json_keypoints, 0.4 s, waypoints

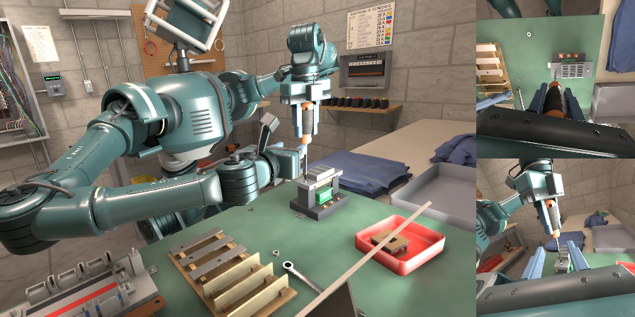R 398 -74 220, -4 100 -5, 100 4 0, 44. L 392 28 234, 0 0 -100, 55 84 0, 33. Base. Camera 643 -582 401, -58 75 -33, 81 58 -10
{"right": {"points": [403.0, -193.6, 226.1, 366.4, -75.0, 219.8, 430.6, -72.6, 219.6]}, "left": {"points": [392.3, 27.6, 354.0, 406.5, 49.8, 234.0, 377.7, 5.7, 234.0]}, "base": [0.0, 0.0, 0.000]}

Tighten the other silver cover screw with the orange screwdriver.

{"right": {"points": [402.5, -193.5, 226.6, 365.9, -75.0, 220.2, 430.1, -72.6, 220.1]}, "left": {"points": [391.6, 30.4, 360.1, 388.7, 40.2, 240.1, 393.5, 20.8, 240.0]}, "base": [-0.1, -0.1, 0.000]}
